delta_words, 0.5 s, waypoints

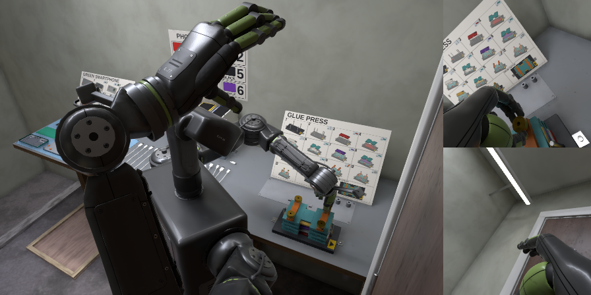R 29 150 420, 72 39 58, 33 -92 22, 96, tips 15 -12 123, 21 106 124, 4 106 125, -13 107 122, -28 104 102. L 332 813 818, 0 100 0, -46 0 -89, 18, tips 15 -31 123, 24 -65 125, 6 -63 124, -10 -40 64, -21 -39 57. Base. Camera 920, -2 55 83, 100 4 0

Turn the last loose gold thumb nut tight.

R left 1 away 1 tipaway 0t500500500 L up 1 away 2 cw 20 close 15t504470487i498517495m500515494r500500495l500500497 B500500500
